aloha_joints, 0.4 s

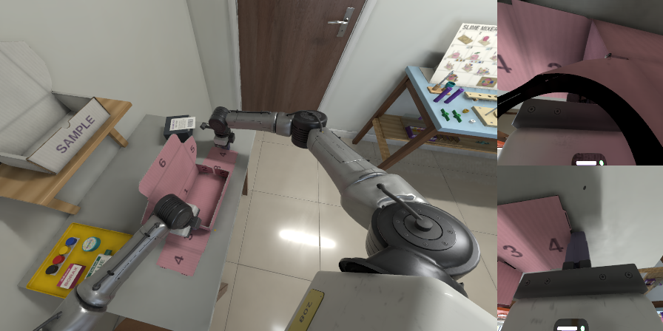R joints 64 42 -75 71 73 -81 1, 611 -348 12, 0 -1 -100, 45 -90 1, 0. L joints 66 16 -89 98 66 -88 110, 446 -14 16, 0 0 -100, 45 -89 0, 3. Torso joints 306. Base. Camera 206 -52 641, 34 -39 -85, -75 -66 0
[1.150, 0.274, -1.558, 1.718, 1.156, -1.531, 1.913, 0.03, 1.121, 0.741, -1.307, 1.235, 1.268, -1.421, 0.011, 0.00, 0.306, 0.000, 0.000, 0.000]

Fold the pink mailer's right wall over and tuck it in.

[1.144, 0.274, -1.563, 1.716, 1.148, -1.524, 1.914, 0.00, 1.114, 0.742, -1.252, 1.185, 1.395, -1.452, -0.074, 0.00, 0.306, 0.000, 0.000, 0.000]
